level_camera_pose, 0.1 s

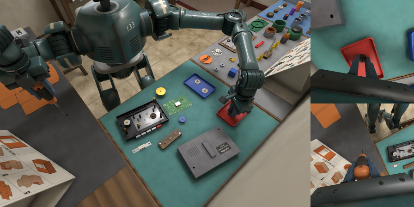R -381 426 343, -1 100 3, 91 0 41, 32. L 299 655 388, 0 100 0, -10 0 100, 18. Base. Camera 676, -4 83 56, 100 5 0
R405606336499600503591500541032 L575664347500600500490500600018 B500500500

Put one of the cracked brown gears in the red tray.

R405606336499600503591500541001 L575655347500600499490501600018
